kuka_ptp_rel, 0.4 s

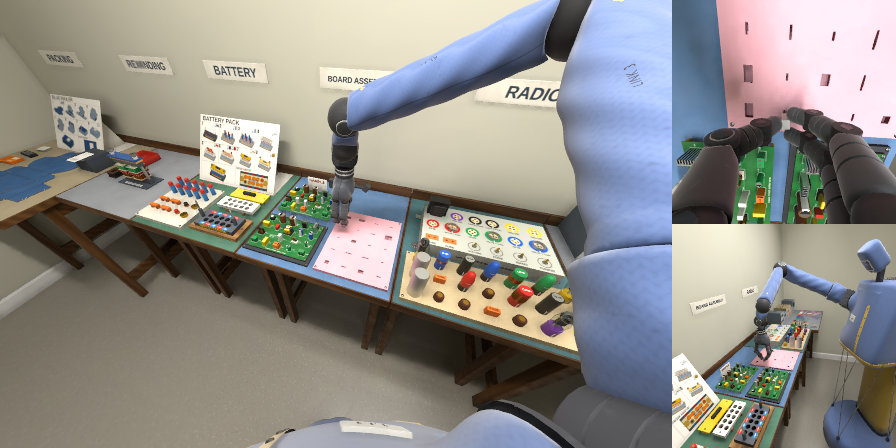R joints 117 25 -126 107 -60 17 14, 745 -116 880, 0 0 -100, -90 44 0, 3, tips 0 -14 176, 15 13 178, -15 11 178. Torso joints 603. Base. Head -7 43. Camera 140 -15 1424, 72 -9 -69, -12 -99 0

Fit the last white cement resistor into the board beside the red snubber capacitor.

PTP_REL {A1 0.82, A2 -6.65, A3 3.79, A4 -2.14, A5 -1.01, A6 3.30, A7 5.42}
GRIP(0.1)
